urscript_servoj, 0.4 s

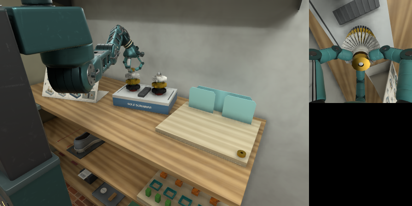R joints -32 81 31 -37 -93 -120, 645 277 1004, 0 0 -100, -80 60 0, 36, tips 0 -26 134, 23 13 135, -23 13 135. Torso joints 557. Base. Camera -215 -488 1366, 73 51 -45, 57 -82 0
servoj([-0.5594, 1.4108, 0.5324, -0.6422, -1.6279, -2.0861])
rq_move(194)
set_thumb([0.000, -0.026, 0.134])
set_index([0.023, 0.013, 0.135])
set_middle([-0.023, 0.013, 0.135])
set_torso([0.557])
set_base([0.000, 0.000, 0.0000])

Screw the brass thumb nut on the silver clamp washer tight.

servoj([-0.5550, 1.3663, 0.6355, -0.6120, -1.6268, -2.1895])
rq_move(189)
set_thumb([0.000, -0.028, 0.136])
set_index([0.024, 0.013, 0.136])
set_middle([-0.024, 0.014, 0.136])
set_base([0.000, 0.000, 0.0001])
